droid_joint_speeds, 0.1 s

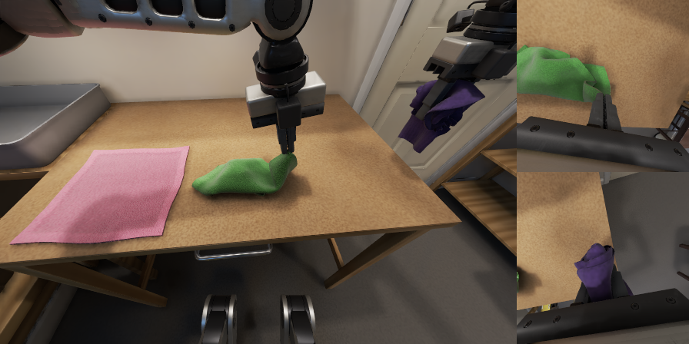R joints 116 60 -96 89 -78 107 25, 446 -351 250, 0 -1 -100, 9 -100 1, 23. L joints 115 12 -97 97 111 -75 89, 390 -57 209, 8 -18 -98, 9 -98 19, 2. Torso joints 221. Base. Head 0 47. Camera 120 0 423, 68 0 -73, 0 -100 0

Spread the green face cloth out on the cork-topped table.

[0.00, 0.00, 0.00, 0.00, 0.00, 0.00, 0.00, 0.82, -0.27, -0.24, -0.06, -0.07, -0.25, 0.41, 0.23, 0.99, 0.001, 0.000, 0.000, 0.00, 0.00, 0.00]
